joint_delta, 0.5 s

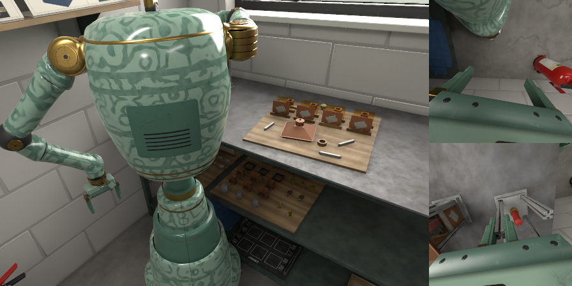R joints 95 17 -99 66 125 -99 35, 565 -111 1038, 0 -1 -100, -70 72 -1, 16. L joints -10 52 -54 96 33 -55 103, 131 324 646, 1 1 -100, -56 83 0, 110. Torso joints 402. Base. Camera -825 -50 1497, 84 -9 -54, -14 -99 -6

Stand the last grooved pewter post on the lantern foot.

R493500499498496504502484 L501500500500502499499500 B500500500
